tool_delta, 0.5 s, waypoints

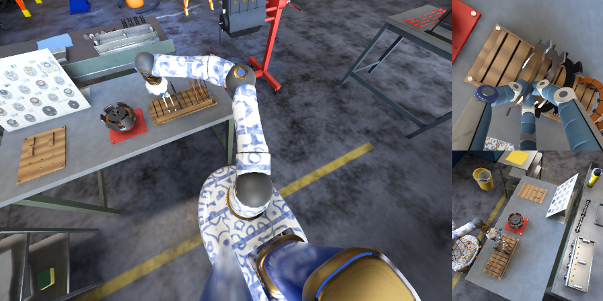R -326 535 614, -22 86 45, 89 0 45, 0, tips 0 -8 145, 4 5 145, -5 4 145. Base. Camera 689, 0 88 47, 100 0 0

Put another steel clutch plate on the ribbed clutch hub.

R511467462496512460552t500535471i463477454m538477455
